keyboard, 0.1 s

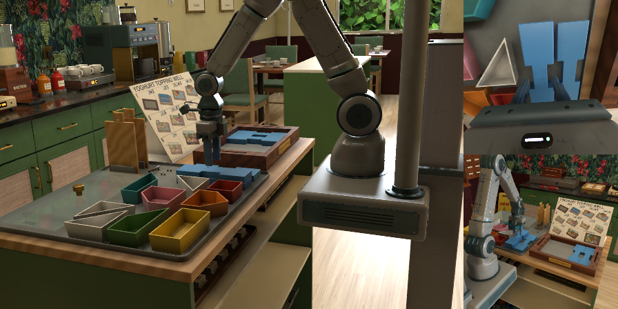R -71 412 1373, 0 100 0, 37 0 93, 47. Base. Camera 493, -1 28 96, 100 4 0

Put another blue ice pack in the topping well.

> f1
